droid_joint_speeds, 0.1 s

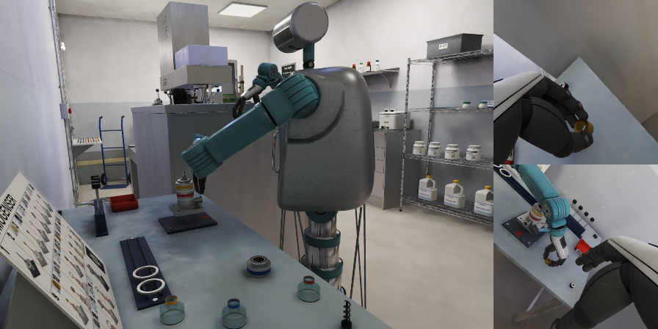R joints 67 69 -24 137 100 -89 21, 332 -229 348, 0 0 -100, 70 71 0, 96, tips 15 -12 123, 21 106 124, 4 106 125. L joints 61 15 -75 90 41 -60 27, 489 -45 65, 0 0 -100, -71 71 0, 15, tips 15 -31 124, 24 -61 126, 7 -61 125. Torso joints 365. Base. Camera -109 1109 393, 32 -93 -18, -95 -32 -3

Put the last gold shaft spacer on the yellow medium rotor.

[-0.03, 0.03, 0.01, 0.01, 0.00, 0.02, -0.01, 0.00, 0.000, 0.000, 0.000, 0.000, 0.000, 0.000, 0.000, 0.000, 0.000, 0.22, 0.56, 0.23, 0.77, 0.39, -0.38, 0.03, 1.00, 0.001, -0.018, -0.010, -0.003, 0.015, -0.007, 0.000, 0.000, 0.000, 0.003, 0.000, 0.000, 0.00]
